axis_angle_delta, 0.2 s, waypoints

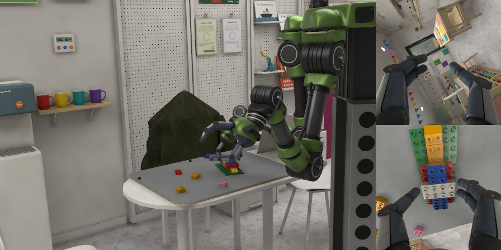R 374 -381 808, -1 -2 -100, -97 -24 1, 73, tips 0 -46 145, 12 45 147, -12 44 147. L 491 550 1113, 91 28 -29, -39 38 -84, 43, tips 0 30 145, 12 -29 146, -12 -29 146. Base. Camera 512 1730 1422, 3 -98 -20, -100 -2 -4

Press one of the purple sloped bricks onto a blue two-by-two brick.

right position: 0.8 -1.8 3.0; rotation: -0.02 0.02 1.00 2.3; gripper: 7.3; thumb: 0.0 0.0 0.0; index: 0.0 0.0 0.0; middle: 0.0 0.0 0.0
left position: 0.0 0.0 0.0; rotation: 0.00 1.00 0.01 0.1; gripper: 4.3; thumb: 0.0 0.0 0.0; index: 0.0 0.0 0.0; middle: 0.0 0.0 0.0
base: 0.0 0.0 0.0
